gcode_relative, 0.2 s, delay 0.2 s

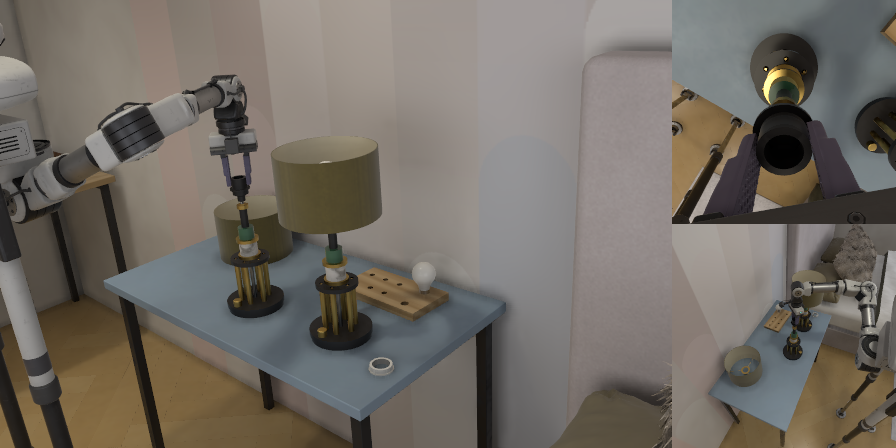R 675 -169 346, 0 0 -100, 73 -69 0, 37. Base. Camera -263 -1458 802, 65 67 -35, 69 -72 -8

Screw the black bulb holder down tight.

G91 G1 X0.1 Y-0.1 Z0.0 A0.3 B0.4 C-0.2 S52.2
